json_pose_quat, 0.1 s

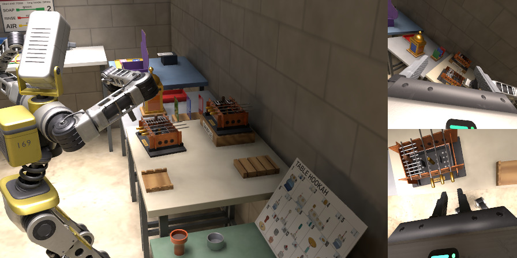R 408 31 1020, 35 -10 -93, -25 -97 0, 24. L 253 277 1300, 97 -5 -23, 2 -96 29, 110. Base. Camera -352 -1465 1705, 54 74 -41, 81 -59 -1
{"right": {"position": [0.408, 0.031, 1.020], "rotation": [0.025, 0.974, -0.125, 0.185], "gripper": 0.024}, "left": {"position": [0.253, 0.277, 1.300], "rotation": [0.107, 0.779, 0.100, 0.610], "gripper": 0.110}, "base": [0.000, 0.000, 0.000]}

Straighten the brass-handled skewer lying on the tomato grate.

{"right": {"position": [0.424, 0.047, 1.008]}}
